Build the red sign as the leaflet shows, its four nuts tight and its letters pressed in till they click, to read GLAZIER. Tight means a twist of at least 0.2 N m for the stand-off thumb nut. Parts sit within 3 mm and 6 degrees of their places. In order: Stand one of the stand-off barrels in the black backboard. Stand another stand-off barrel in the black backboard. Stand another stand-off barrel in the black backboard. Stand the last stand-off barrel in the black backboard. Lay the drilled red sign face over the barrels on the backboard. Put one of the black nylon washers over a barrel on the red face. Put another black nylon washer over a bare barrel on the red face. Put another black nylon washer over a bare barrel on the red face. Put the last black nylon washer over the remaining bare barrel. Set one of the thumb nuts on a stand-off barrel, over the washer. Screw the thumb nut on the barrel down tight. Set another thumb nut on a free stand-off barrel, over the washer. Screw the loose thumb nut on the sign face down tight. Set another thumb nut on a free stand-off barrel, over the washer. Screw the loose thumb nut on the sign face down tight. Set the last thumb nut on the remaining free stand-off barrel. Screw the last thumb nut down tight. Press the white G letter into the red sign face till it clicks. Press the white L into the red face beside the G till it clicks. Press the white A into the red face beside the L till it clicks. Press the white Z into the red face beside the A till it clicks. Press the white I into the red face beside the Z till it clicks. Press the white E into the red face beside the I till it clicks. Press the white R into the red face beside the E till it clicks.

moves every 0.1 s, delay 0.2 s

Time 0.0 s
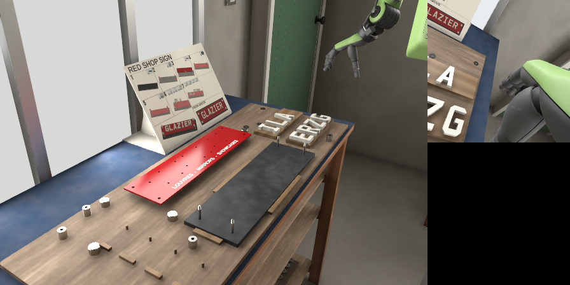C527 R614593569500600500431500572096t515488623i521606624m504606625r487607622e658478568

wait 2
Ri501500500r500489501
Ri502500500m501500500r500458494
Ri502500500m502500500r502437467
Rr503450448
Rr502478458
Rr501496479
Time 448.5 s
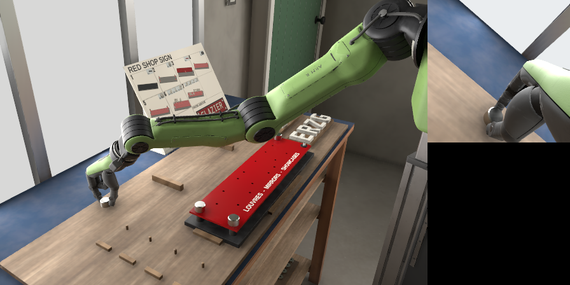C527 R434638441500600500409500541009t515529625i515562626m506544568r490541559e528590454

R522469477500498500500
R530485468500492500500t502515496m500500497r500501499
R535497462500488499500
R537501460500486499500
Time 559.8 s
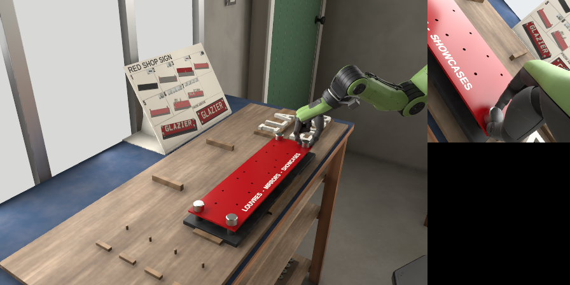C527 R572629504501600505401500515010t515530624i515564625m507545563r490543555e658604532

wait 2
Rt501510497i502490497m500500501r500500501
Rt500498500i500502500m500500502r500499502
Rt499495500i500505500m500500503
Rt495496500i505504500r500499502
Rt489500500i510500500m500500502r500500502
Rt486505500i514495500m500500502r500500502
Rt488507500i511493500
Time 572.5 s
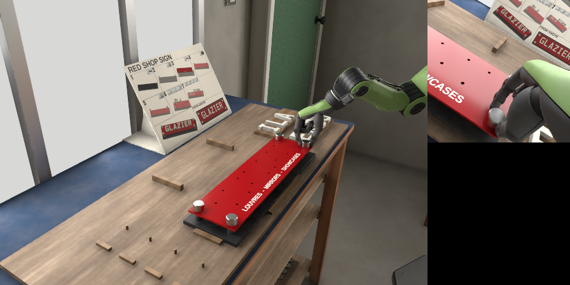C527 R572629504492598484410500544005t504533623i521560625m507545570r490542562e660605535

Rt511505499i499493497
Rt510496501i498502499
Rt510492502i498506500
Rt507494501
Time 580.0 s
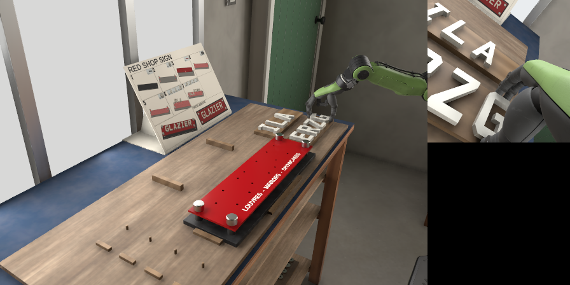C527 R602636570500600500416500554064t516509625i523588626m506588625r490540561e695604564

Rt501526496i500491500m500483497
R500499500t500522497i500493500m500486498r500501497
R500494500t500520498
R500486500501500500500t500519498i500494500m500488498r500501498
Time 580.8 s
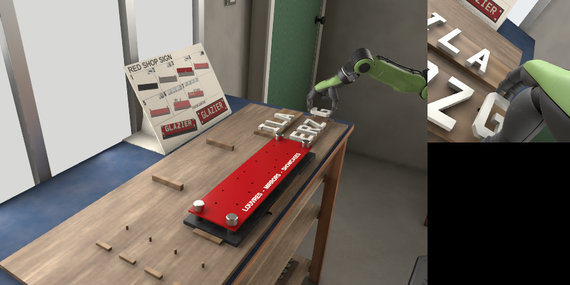C527 R601625571500600501417500556065t516508625i524589626m506588625r490542556e692601565

R470487526500505500500
R467496530500503500500m500486498
R466499532t500520498i500494500
R467499531
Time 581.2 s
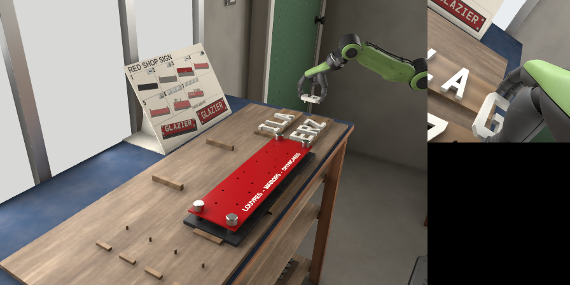C527 R589619581501600500421500562065t516508625i523588626m506587625r490543556e680591566

R470499528500499501500
R473500526500497501500
R480500520500497501500
R490499511
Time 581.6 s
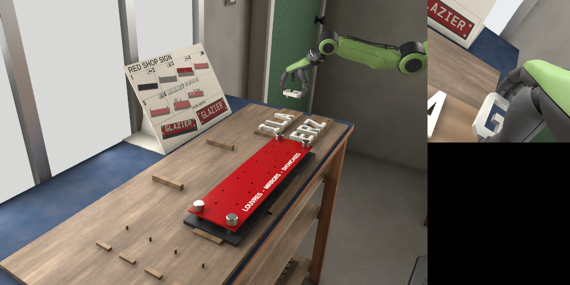C527 R577619593501600500421501561065t516508625i524588626m506587625r490543556e671580566

R498500503501499501500
Rt500519498i500495500m500487498
hold
R500500500
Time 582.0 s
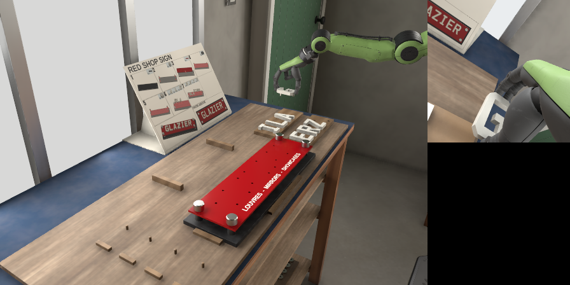C527 R573619597500600500419500559065t516508625i524588626m506587625r490543556e665571566

Rt500518498
B503500504
B509500513
B516500525
R497501498t500517499i500496500m499488498 B523501536
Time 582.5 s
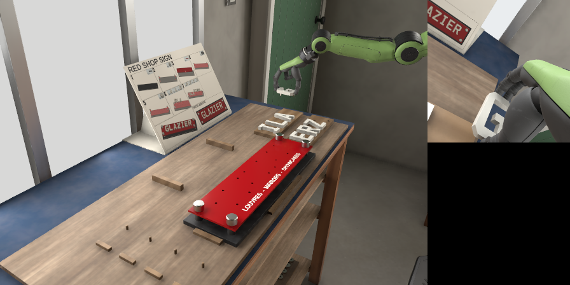C527 R573619596500600500419500559065t516508624i524588626m507587625r490543556e665571565

R497501497t500516499 B530501547
B536502554
B541502562
R500501498 B545503567
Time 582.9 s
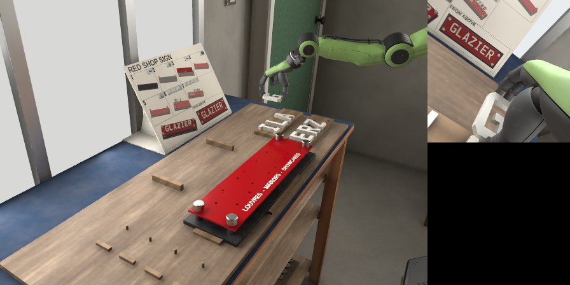C527 R550619570500600500412500548065t516508624i524588626m506587625r490543556e642571548

B548503572
R500500498 B550504575
R500499499 B552504577
B552504576
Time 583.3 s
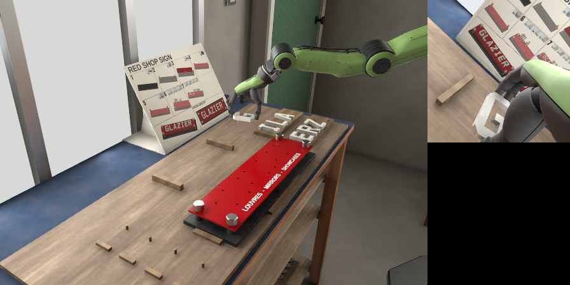C527 R520619518500600500404500529065t516508624i524588626m506587625r490543556e614571515

B551504575
B549504573
B546503568
B542503561
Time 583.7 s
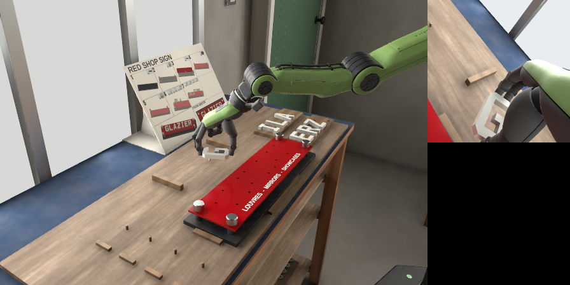C527 R500619454500600500400500505065t516508624i524588626m506587625r490543556e592571474

B537502554
B531502545
R501499502 B525502537
B518501527
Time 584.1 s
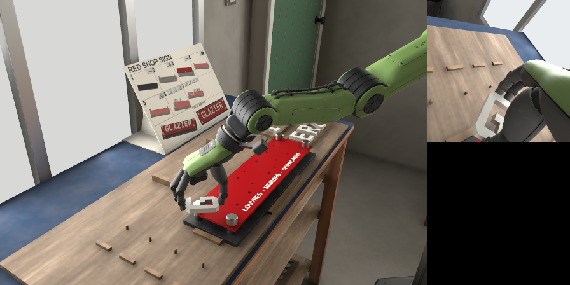C527 R495619403500600500401500487065t516508624i524588626m506587625r490543556e582571442

R500498502 B511501514
R499498503
hold
hold
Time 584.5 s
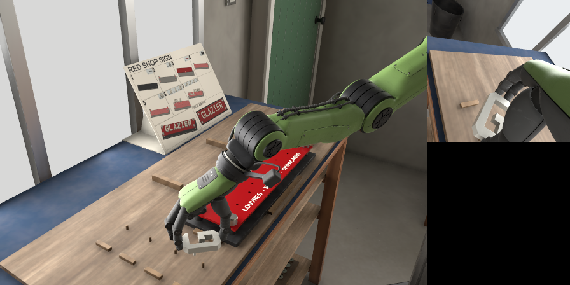C527 R495619384500600500402500480065t516508624i524588626m506587625r490543556e580571432

hold
hold
hold
hold
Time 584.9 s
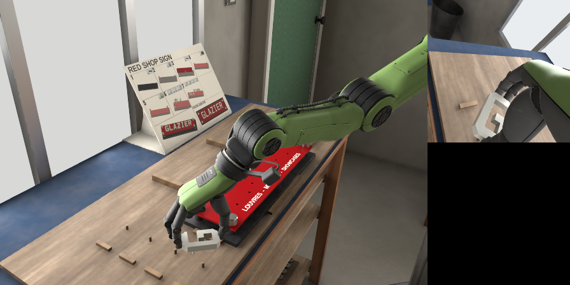C527 R495619385500600500402500480065t516508624i524588626m506587625r490543556e580571432

R501499503500501500500 B500500500
R505500517500507500500
R508500533500514500500
R510500540500517500500
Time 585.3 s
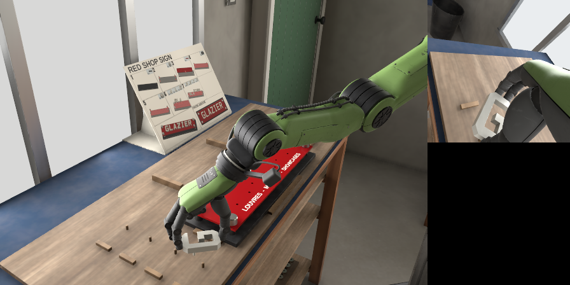C527 R496619385500600500402500482065t516508624i524588626m506587625r490543556e580574434

R511499540500517500500
R511500538500517500500
R510500536500518499500
R509500535500518499500
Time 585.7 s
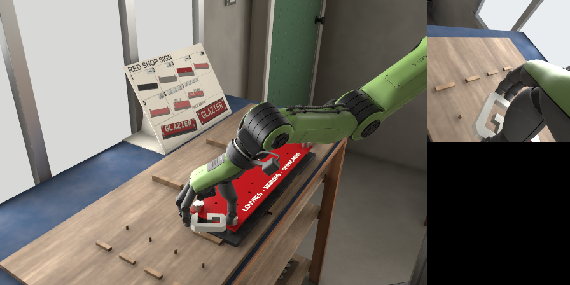C527 R499619400500600500400500504065t516508624i524588626m506587625r490543556e582583445

R508500534500517500500
R508500531500517500500
R508499529500517499500
R507499527501517499500
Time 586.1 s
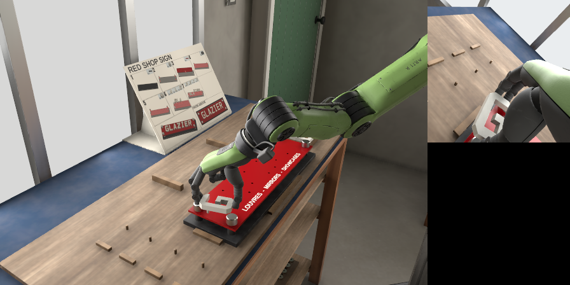C527 R504619417499600499406499533065t516508624i524588626m506587625r490543556e582587459

R506501526501516499500
R506511521500513500500
R505520517500510500500
R503515510t499516499i499496500m501489498
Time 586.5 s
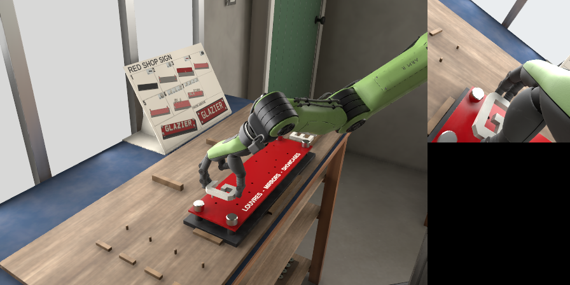C527 R507619427500600500415500553065t516508624i524588626m506587625r490543556e582587463

hold
R500500500500500500500
hold
hold
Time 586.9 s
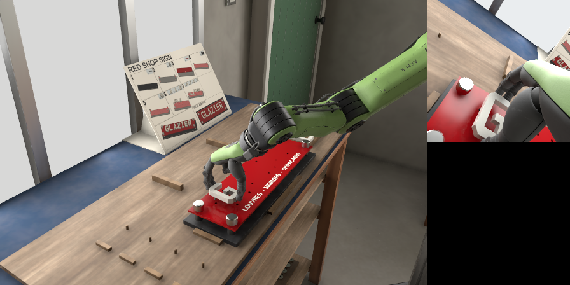C527 R508625432500600500421500561065t515508624i523588626m507587625r490543556e583589466

R501500498502496498500
R502501497503492497500
R501501497502494499500
R500500499501497500500
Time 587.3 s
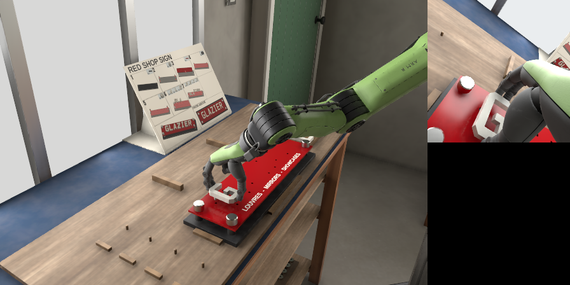C527 R508625432502600502418500558065t515508624i523588626m507587625r490543556e583589465

R500500500
hold
hold
R501502500500501500500
R501504500
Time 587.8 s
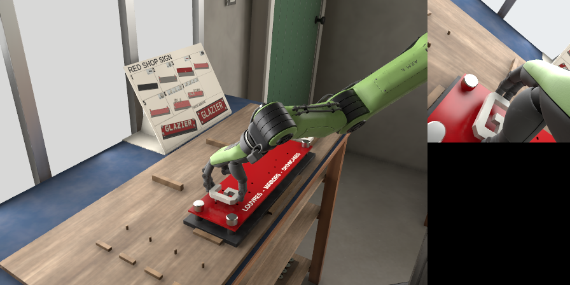C527 R508625431502600503416500554065t515508624i523588626m507587625r490543556e584589465

R501504500t501516499
R500504500
R500504500
R501504500499500501500
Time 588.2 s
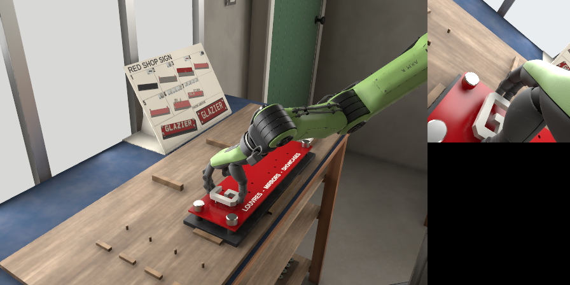C527 R509627431502600503416500555065t515508624i523588626m507587625r490543556e584589465

R501505500
R500505500
R500504500
R500504500
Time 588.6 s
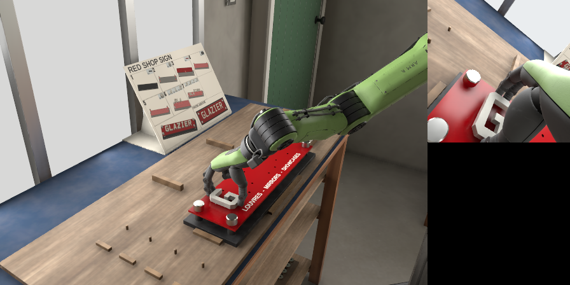C527 R509629431501600502416500555065t516508624i523588626m507587625r490543556e585590466

hold
R501503500
hold
hold
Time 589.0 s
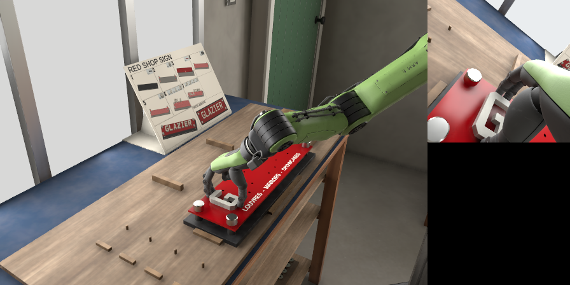C527 R509629431501600502416500555065t515508624i523589625m507588625r490543556e585590466

R500501500
R500499500
R500498500
hold
hold
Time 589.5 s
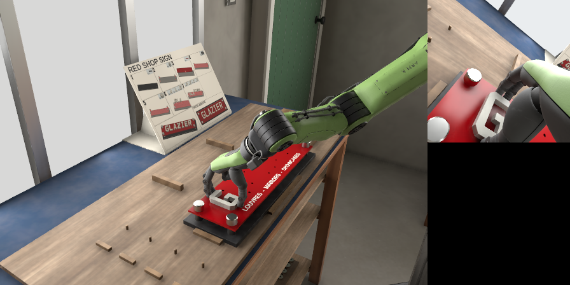C527 R509629431502600502416500555065t515508624i523589625m507588625r490543556e585590466

R501499500
Rt500511500i500497501m499491500
Rt500504500i500499500m500497500
Rt500499500i500501500m500501500
Rt500498500i500502500m500502500
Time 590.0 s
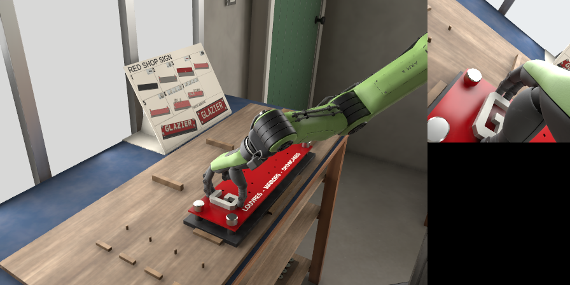C527 R509629431501600502416500555066t515508624i523589626m506588625r490543556e585590466

Rt500497500i500503500m500503500
Rt500496500i500504500m500504500
Rt500493500i500504500m500505500r500498504
Ri500502500m500503500r500499505
Rr500499505
